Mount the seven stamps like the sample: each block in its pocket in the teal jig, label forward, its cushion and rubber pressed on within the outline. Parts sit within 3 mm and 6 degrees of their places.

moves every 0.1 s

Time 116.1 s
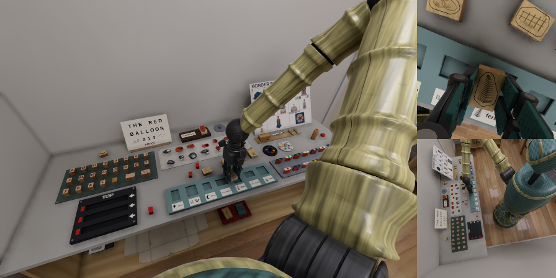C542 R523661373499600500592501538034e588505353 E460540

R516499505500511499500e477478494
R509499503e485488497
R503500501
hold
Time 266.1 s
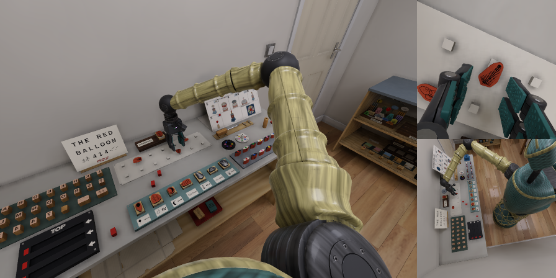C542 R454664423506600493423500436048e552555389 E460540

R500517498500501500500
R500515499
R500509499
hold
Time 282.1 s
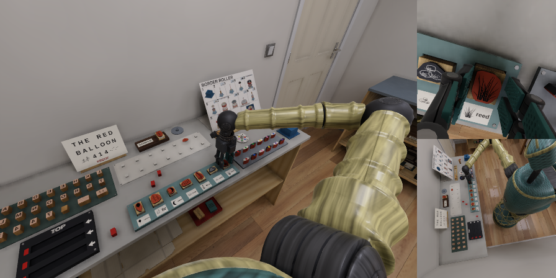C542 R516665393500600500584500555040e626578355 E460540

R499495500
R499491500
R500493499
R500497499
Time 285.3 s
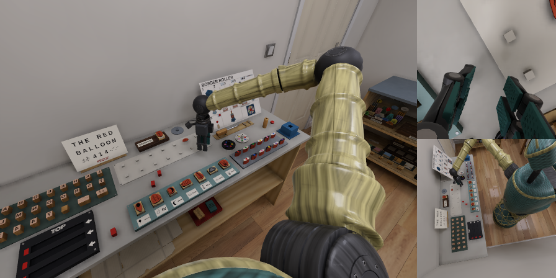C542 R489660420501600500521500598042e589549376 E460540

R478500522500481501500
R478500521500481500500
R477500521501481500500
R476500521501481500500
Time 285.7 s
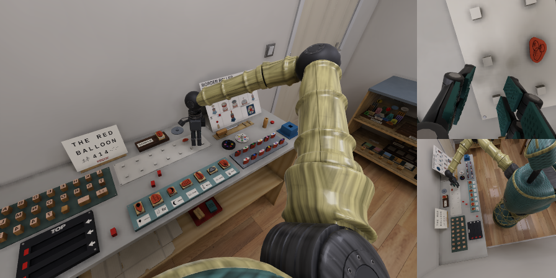C542 R479661429501600500492501600042e576548381 E460540

R477501521500481500500
R477502522500481501500
R477503522501481501500
R479503521501482500500
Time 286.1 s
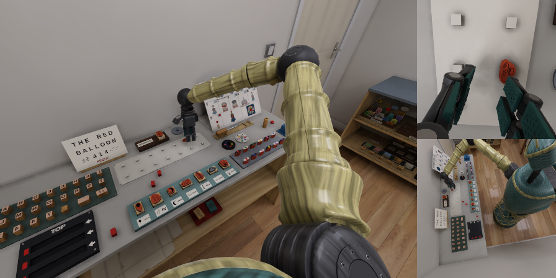C542 R469662439501600499464501593042e564550385 E460540

R482503516501485500500
R487503511501489500500
R493501506
hold
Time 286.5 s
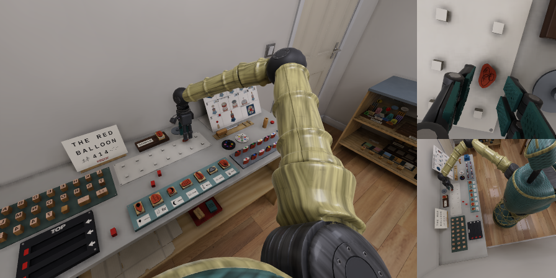C542 R465663444501600500452501588042e556552387 E460540

hold
hold
hold
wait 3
R499508498500499500492
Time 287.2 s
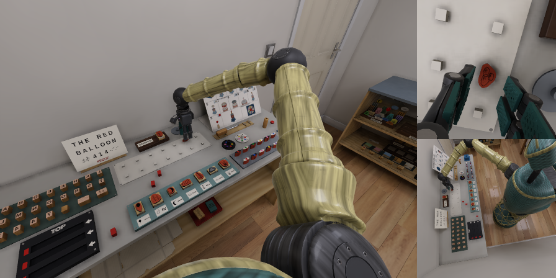C542 R465663444501600500452500588042e557552387 E460540

R499517498
R499516499
R500509500
R500502499
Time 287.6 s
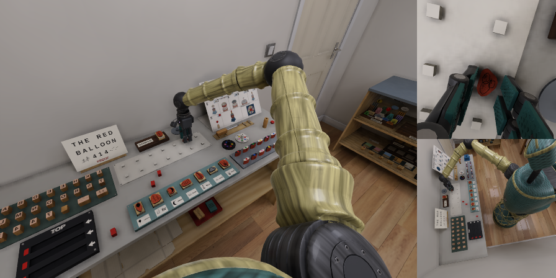C542 R465669443501600500451500587034e555555388 E460540

R500500499
hold
R499500499500500500483
hold
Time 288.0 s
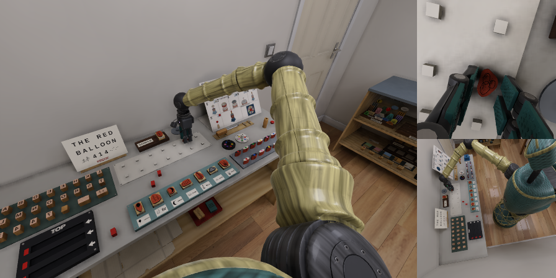C542 R464669443501600500451500587033e555555388 E460540

R500499499
hold
R500499500
R500493500
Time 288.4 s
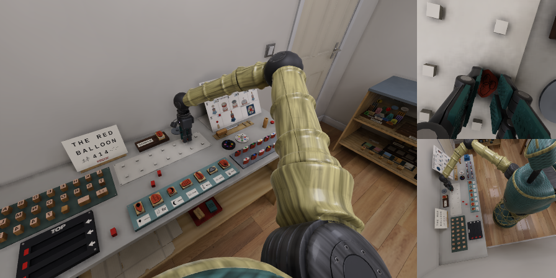C542 R465669443501600500451500587023e555555388 E460540

R501486497
R508484486500499500500
R516486474
R523490465499499500500
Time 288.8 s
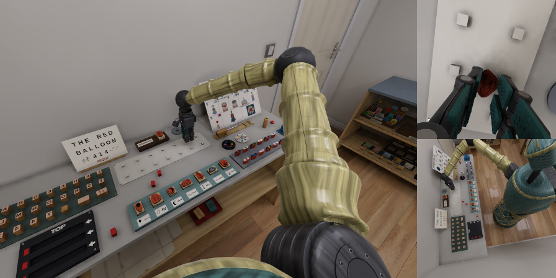C542 R469663436500600500450500587023e562552386 E460540

R526492460499499500500
R527495457499499500500
R527496456499499500500
R528498456499498499500
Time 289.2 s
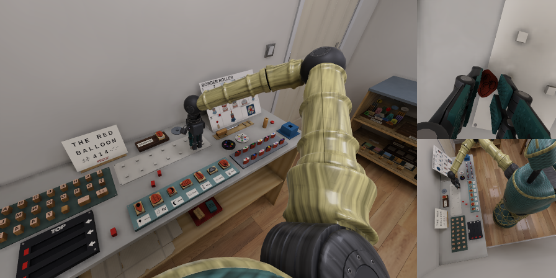C542 R481661417500600500449500586023e580550380 E460540

R528500456
R528501456499499500500
R528501456499499500500e543518482
R528500456499498499500
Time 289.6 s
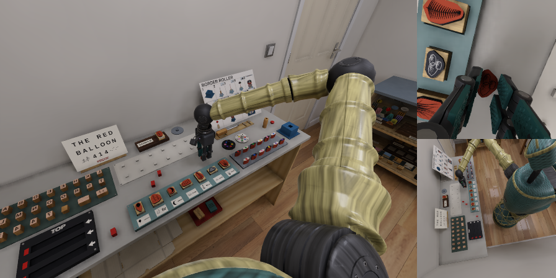C542 R493661399500600500447500585023e598555373 E460540

R527500458
R521500466
R516500475499499500500
R508500486
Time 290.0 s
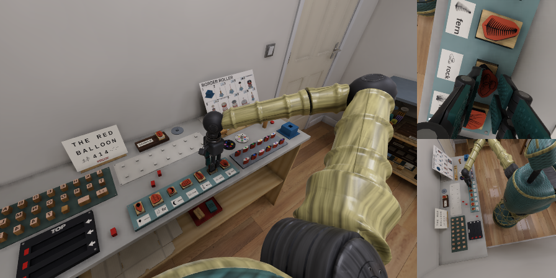C542 R502661386500600499445500584023e613564365 E460540

hold
R500500499500500499500
hold
R500500500
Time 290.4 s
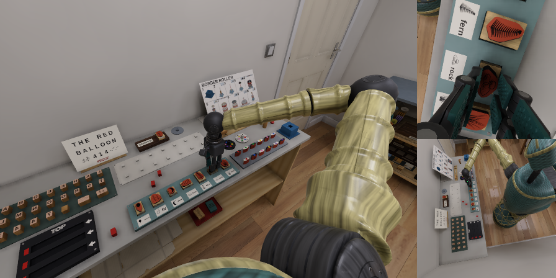C542 R502661385500600499445501584023e614565364 E460540

R500504500500501500500
R500509499500501500508
R500509499
R499506500
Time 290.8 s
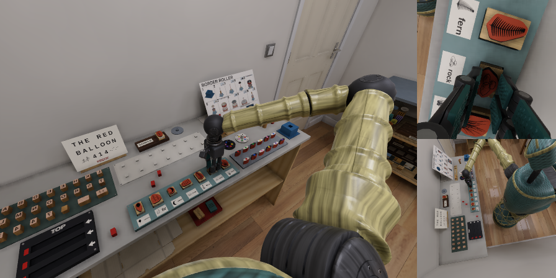C542 R502665385500600499446501584024e613565365 E460540

hold
R500500499500500500510
R500500499500500500504
R499499499
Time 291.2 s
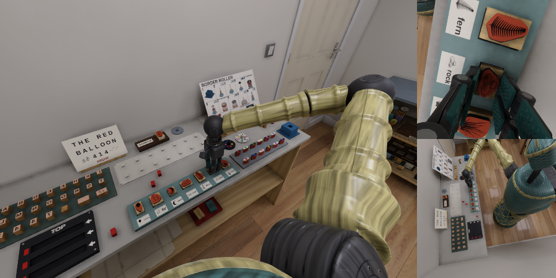C542 R502665385500600499446501584028e612565365 E460540

R497495498
R495491496
R496493497
hold
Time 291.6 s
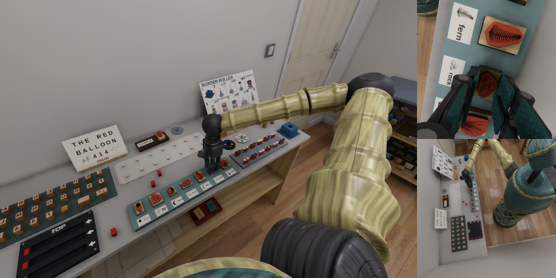C542 R501662384500600499446501584028e612563366 E460540

hold
R500500500500500500480
hold
hold
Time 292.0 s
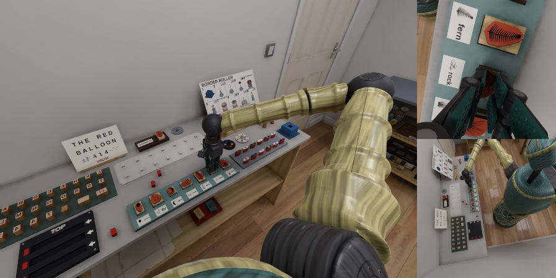C542 R501663384500600499446501584006e612563366 E460540

hold
hold
R500502499
R499504499
R499505500
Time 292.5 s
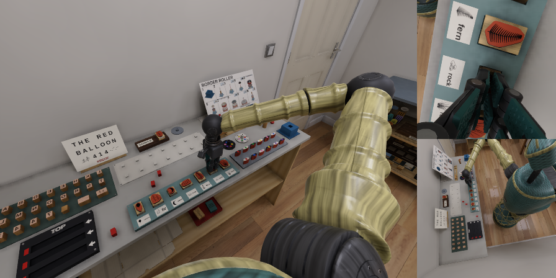C542 R500664384500600499446501584006e611563366 E460540

R500504500
R500504499
R500505499
hold
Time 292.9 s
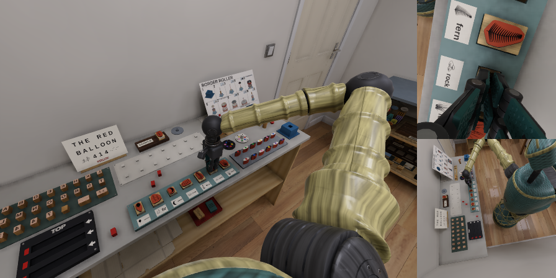C542 R500664385500600500446500584006e611563366 E460540

hold
R500498499
R499491497500499500500
R496480489500495500500
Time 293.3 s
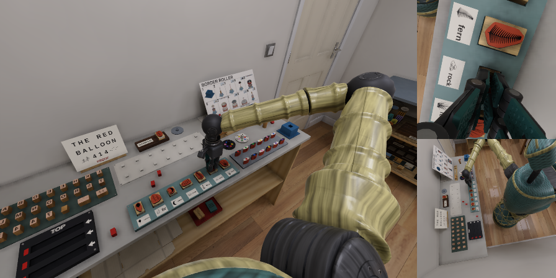C542 R500662383500600500444501583006e612563365 E460540

R492472479500490500540
R488467471500487500540
R486464467500485499540
R486463467500484499540
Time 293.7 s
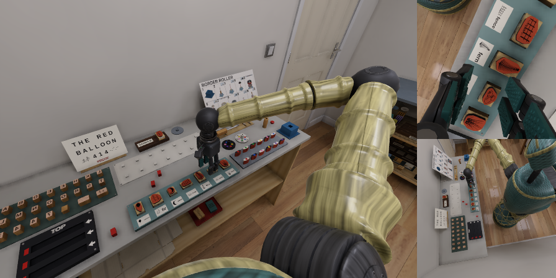C542 R495647371501600500429500570052e611559365 E460540

R486462466500483500540e493484501
R486462466499484500540
R487464467499484500528
R489470473499487500500
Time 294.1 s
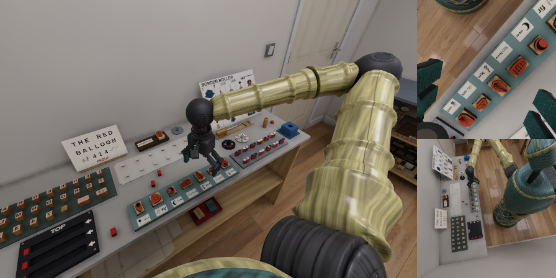C542 R490631357500600500414500551112e607550366 E460540

R492479481499491500500
R495489490499495500500
R498497497
hold
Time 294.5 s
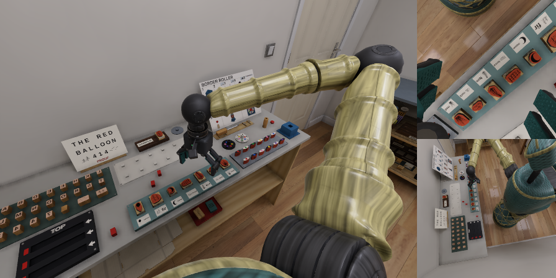C542 R488627353501600500411501546112e605546366 E460540

hold
hold
hold
hold
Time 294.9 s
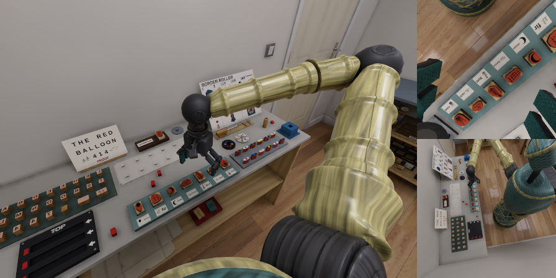C542 R488627353501600499411501546112e605546366 E460540

hold
hold
hold
hold
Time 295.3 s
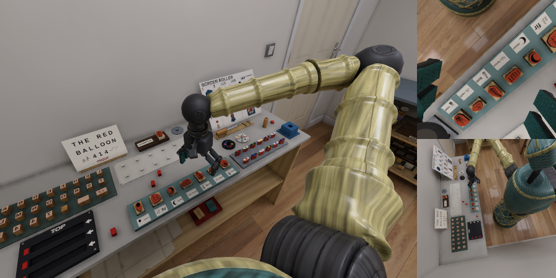C542 R488627353501600499411501546112e605546366 E460540

done
